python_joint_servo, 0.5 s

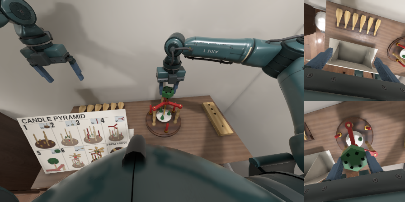R joints 97 35 -95 100 -84 88 65, 462 -130 270, 0 1 -100, -2 -100 -1, 55. L joints 121 49 -115 87 110 -91 34, 498 301 359, -1 0 -100, 0 -100 0, 110. Torso joints 439. Base. Head -7 48. Camera 108 -10 605, 66 -8 -74, -12 -99 0
right.servo_j([1.694, 0.617, -1.652, 1.739, -1.469, 1.539, 1.139])
right.gripper.move(0.055)
left.servo_j([2.117, 0.859, -2.015, 1.524, 1.924, -1.580, 0.588])
left.gripper.move(0.110)
torso.move(0.439)
base.move(0.000, 0.000, 0.000)
head.move(-0.122, 0.837)

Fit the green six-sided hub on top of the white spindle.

right.servo_j([1.676, 0.620, -1.662, 1.752, -1.487, 1.522, 1.148])
right.gripper.move(0.049)
